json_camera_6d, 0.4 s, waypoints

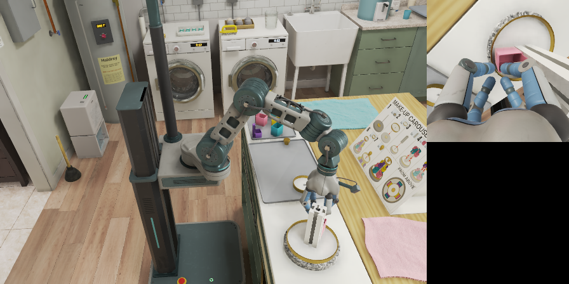R 351 232 1120, -4 88 48, -99 4 -16, 22, tips 0 -21 158, 20 0 158, 0 20 157, -20 0 157. Base. Camera 961, -5 -81 -59
{"arm": {"position": [0.351, 0.232, 1.120], "rotation": [0.157, 0.477, -0.865, -0.987, 0.041, -0.156], "gripper": 0.022, "thumb": [0.000, -0.021, 0.158], "index": [0.020, 0.000, 0.158], "middle": [0.000, 0.020, 0.157], "ring": [-0.020, 0.000, 0.157]}, "base": [0.000, 0.000, 0.000]}

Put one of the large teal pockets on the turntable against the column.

{"arm": {"position": [0.365, 0.168, 1.161], "rotation": [0.255, 0.478, -0.841, -0.966, 0.094, -0.239], "gripper": 0.022, "thumb": [0.000, -0.021, 0.158], "index": [0.020, 0.000, 0.158], "middle": [0.000, 0.020, 0.158], "ring": [-0.020, 0.000, 0.157]}, "base": [0.000, 0.000, 0.000]}
